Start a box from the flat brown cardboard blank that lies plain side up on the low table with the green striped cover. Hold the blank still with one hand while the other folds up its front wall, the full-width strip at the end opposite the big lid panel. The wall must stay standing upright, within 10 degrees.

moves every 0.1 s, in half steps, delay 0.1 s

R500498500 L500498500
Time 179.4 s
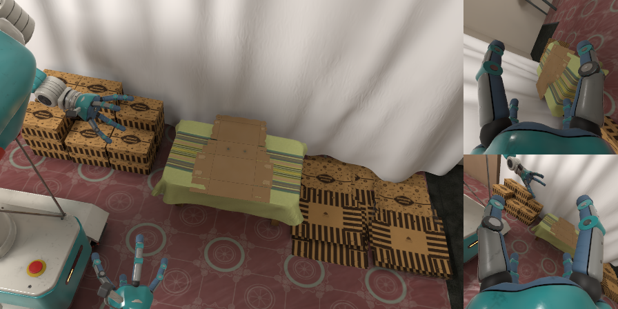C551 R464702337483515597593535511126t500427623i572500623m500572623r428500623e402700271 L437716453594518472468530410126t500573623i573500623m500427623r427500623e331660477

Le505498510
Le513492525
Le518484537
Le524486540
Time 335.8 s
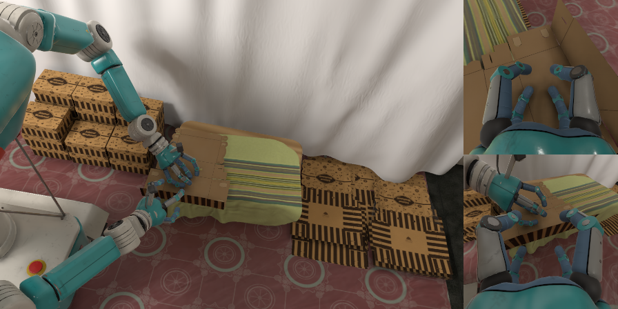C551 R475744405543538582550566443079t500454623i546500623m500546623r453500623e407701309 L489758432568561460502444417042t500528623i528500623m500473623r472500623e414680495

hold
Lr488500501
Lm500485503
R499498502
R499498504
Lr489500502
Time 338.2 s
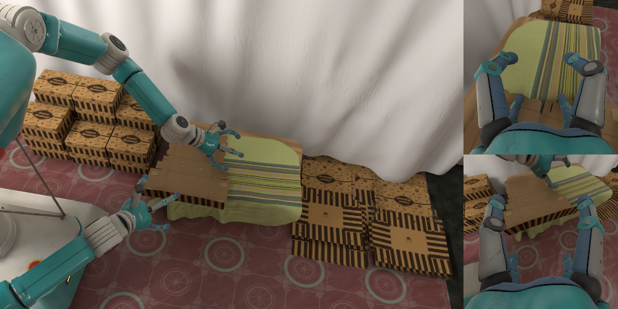C551 R468731392543551575543561434126t500427623i573500623m500573623r427500623e389708306 L523749455581557514551442436093t500553623i553500623m500446623r446500623e427684484

R492486488 L536502523500478497500
R495490493 L522498514501486498500
R497494497 L510498506500494500500
hold
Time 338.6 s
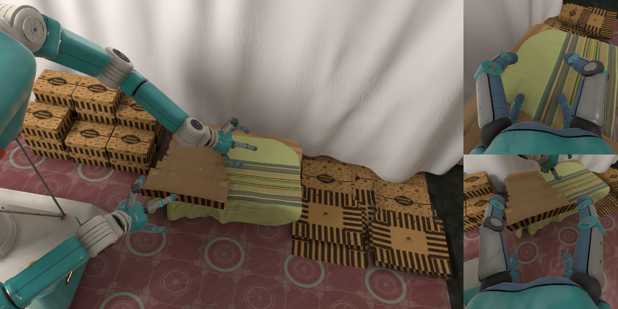C551 R466729389543553573541560432126t500427623i573500623m500573623r427500623e387708305 L531750461578556527560442446093t500553623i553500623m500447623r447500623e431688476

hold
R500498500
R502500501t500508500i492500500m500492500r508500500 L491496495500504500500t500496500i493500500m500507500r507500500
R503502505t500512500i488500500m500488500r513500500 L477494487500512500500t500492500i488500500m500512500r511500500
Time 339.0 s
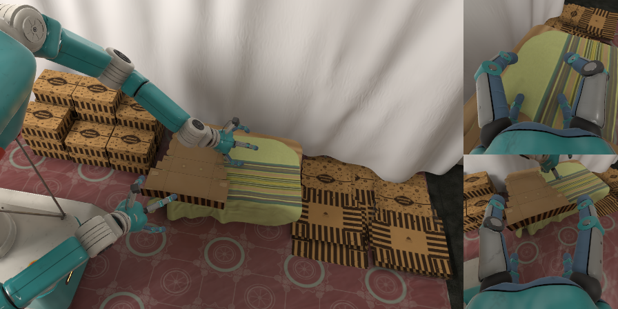C551 R466729389543553573541560432126t500427623i573500623m500573623r427500623e387708305 L532750461578556527561442446093t500553623i553500623m500447623r447500623e432688476

R504506511501500498500 L462494480502520501500t500491500i488500500m500512500r511500500
R507510514503498497500t500508499i490500499m500490499r510500499 L450492472500528503500t500492500i488500500m500512500r512500500
R508512515504498498500t500506499i490500499m500490499r510500499 L444492467500532503500t500494500i488500500m500512500r512500500
R507512517505498497500t500506500i489500500m500489500r511500500 L438492462500534503500t500494500i488500500m500512500r512500500
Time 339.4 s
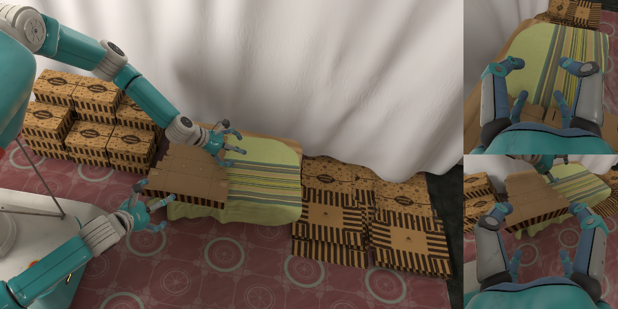C551 R468731391543551574543561433105t500440623i559500623m500559623r442500623e388708306 L523749455581557514551443436070t500543623i539500623m500460623r459500623e426687482

R508512518505498497500t500506500i489500500m500489500r510500500 L435494462500536503500t500488500i495500500m500510500r511500500
R508514518505498497500t500507500i495500500m500495500r505500500 L435496462499536502500t500488500i495500500m500505500r506500500
R508514518t500507500i496500500m500496500r504500500 L435500462500536503500t500497499i495500499m500505499r505500499
R508514518504500498500t500499500i496500500m500496500r505500500e520496502 L437504463500536503500t500489496i479500493m500520493r520500493
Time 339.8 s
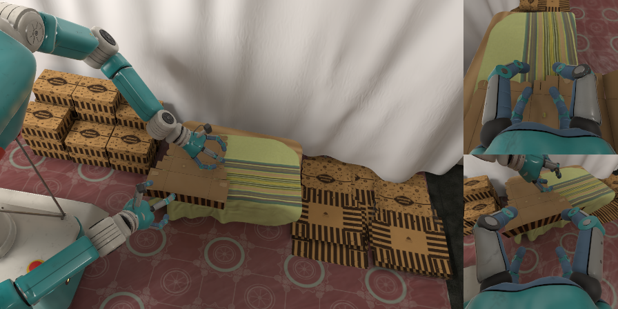C551 R469734395543548577545563436087t500448623i548500623m500548623r452500623e391707307 L509749446581559492534444425048t500531623i531500623m500470623r470500623e419682491

R510512519505498497500t500509500i478500497m500478497r522500497e524494500 L438508462500536503500t500496499i496500499m500504499r505500499e487478523
R510514516505498497500t500503500i499500500m500499500r501500500e521494503 L439514463500536503500t500487497i488500495m500513495r513500495e500476518
R508512518505498497500t500501500i501500500m500501500r498500500e520492504 L442518465499534504500t500503501i506500502m500494502r493500502e507478514
R507514517505498497500t500499500i510500501m500510501r490500501e523492504 L448520468499532504500t500503502i507500503m500492503r492500503e502490507
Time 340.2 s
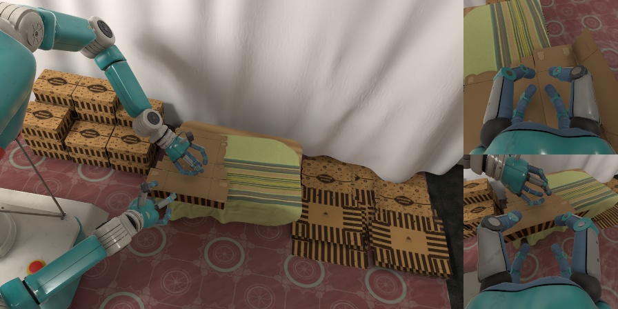C551 R472738399543544579546564439071t500454623i538500623m500538623r462500623e396706308 L495752438574561471513445418028t500523621i519500620m500482620r482500620e416678496

R508514518e526492504 L463522475499524502500e496504499
R510514516504500498500t500501500e529490504 L482524490500512500500r494500502e491516492
R508512518505498497500t500501500e531488504 L496522499e491518489
R508514518504498495500 L500518500
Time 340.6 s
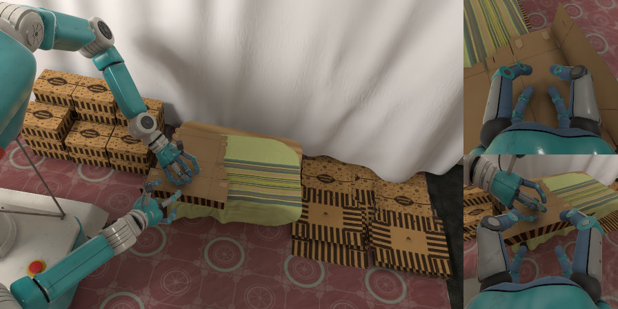C551 R474741403543540581548565442080t500453623i546500623m500546623r454500623e401704309 L489757433568562461502444417042t500528623i527500623m500473623r473500623e415678496

R510514519503500497500 L500512500i501500500
R507510525
R506506529
R504498532 L499504502m500496501r496500501
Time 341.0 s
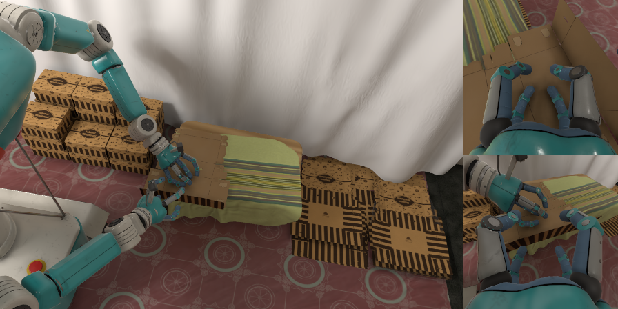C551 R475744408544538582550566443080t500453623i546500623m500546623r454500623e408701311 L489759433568561461502444417040t500528623i528500623m500475622r475500622e414680495

R505490534 Lm500495501
R506492532 Lr495500501
R505496531 Lm500494502
R502500525e535476515 Lm500493502r494500502
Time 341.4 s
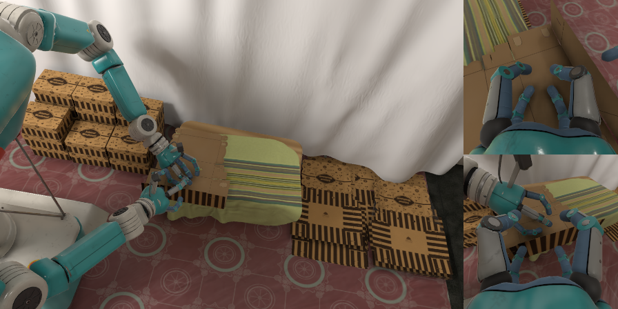C551 R477744415544538582550566443080t500453623i546500623m500546623r454500623e411697318 L489759433568561461502444417040t500528623i528500623m500475622r475500622e414680495

R501500520e542474507 Lr493500502
R504500511 Lm500492502
R502500504 Lm500491502r492500502
Re524484497
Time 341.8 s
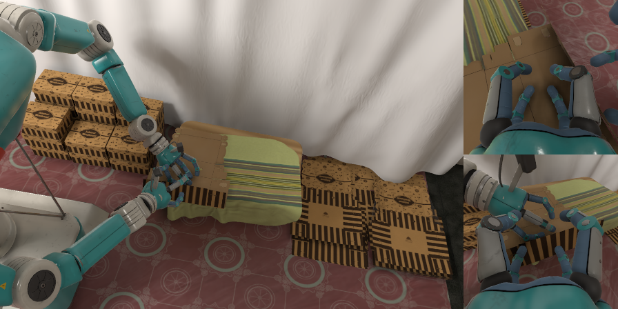C551 R477744419544538582550566443080t500453623i546500623m500546623r454500623e418692320 L489759433568561461502444417040t500528623i528500623m500475622r475500622e415680495

Re518488497 Lm500490502r491500502
Re517488499
Re517488499 Lm500490502r490500502
Lm500490502
Lm500490502
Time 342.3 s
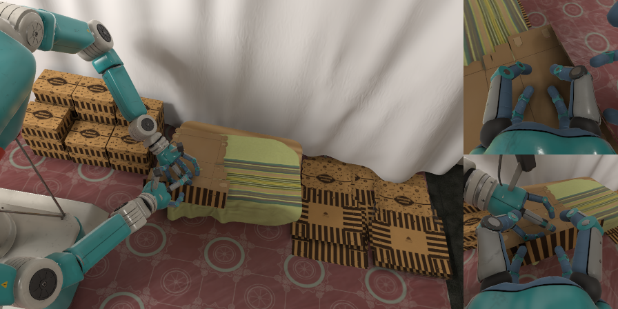C551 R477744419543538582550566443080t500453623i546500623m500546623r454500623e419692320 L489759433569561461502444417041t500528623i528500623m500474623r473500623e415680495

Lm500490502r491500502
hold
hold
R497494495 Lr491500503
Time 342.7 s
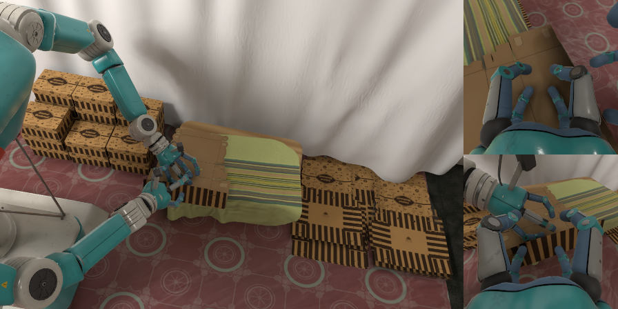C551 R477744419543538582550565443080t500453623i546500623m500546623r454500623e419692320 L489758433569561461502444417042t500528623i528500623m500473623r473500623e415680495

R496494486 Lm500490503
R497494473
R495496466
R495500463 Lm500489502r490500502
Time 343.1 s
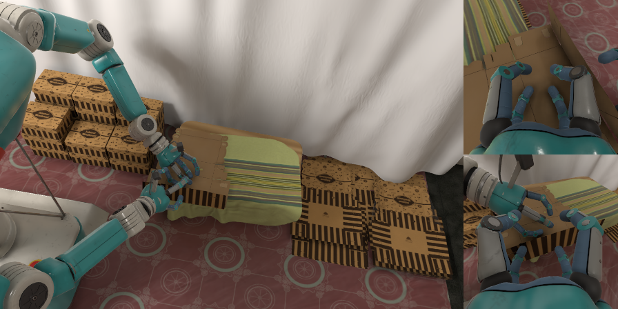C551 R476744415543538582550565443080t500453623i546500623m500546623r454500623e415696318 L489758433568561461502444417042t500528623i528500623m500473623r473500623e415679495

R495502463
R493498465
R495492469
R497494482
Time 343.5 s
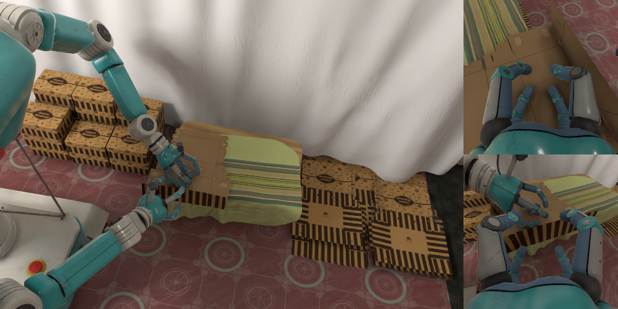C551 R475744407544538582550565443080t500453623i546500623m500546623r454500623e410700310 L489758433568561461502444417042t500528623i528500623m500473623r473500623e415679495

hold
R500496500
R500496500 Lm500488502
Lr489500502
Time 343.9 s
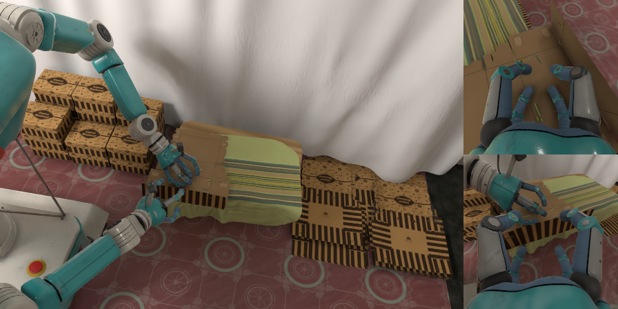C551 R475743406544538582550565443080t500453623i546500623m500546623r454500623e409701308 L489758433568561461502444417042t500528623i528500623m500473623r473500623e415679495

hold
Re515494492
Re526488486
Re527488487
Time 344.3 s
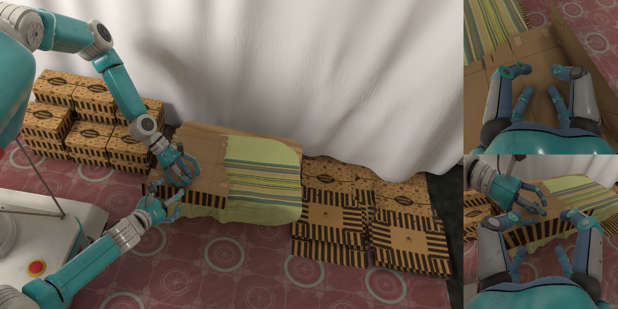C551 R475743406544538582550565443080t500453623i546500623m500546623r454500623e410700307 L489758433568561461502444417042t500528623i528500623m500473623r473500623e415679495

hold
Re521490492
hold
Re517492493 Lr489500501
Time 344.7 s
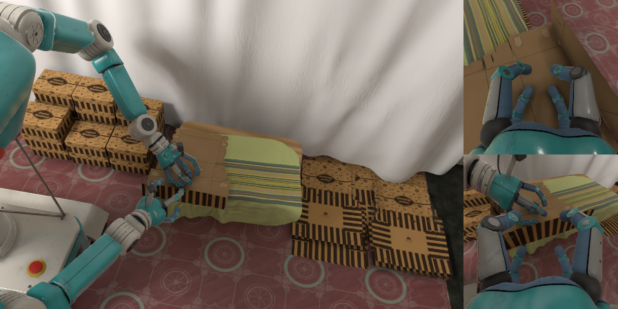C551 R475743406544538582550565443080t500453623i546500623m500546623r454500623e415698305 L489758433569561461502444417043t500528623i528500623m500472623r472500623e415679495

hold
R500500503499500502500e513494501 Lm500488502
R499506510492502506500
R497512519484504510500
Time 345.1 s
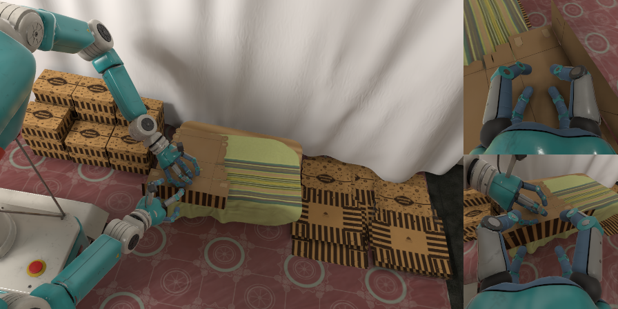C551 R475744406543539581549565442080t500453623i546500623m500546623r454500623e417697304 L489758433569561461502444417043t500528623i528500623m500472623r472500623e415680495

R495518527478504513500 Lr490500502
R495522527475504513500
R495520524475506513500
R497520519482504511500
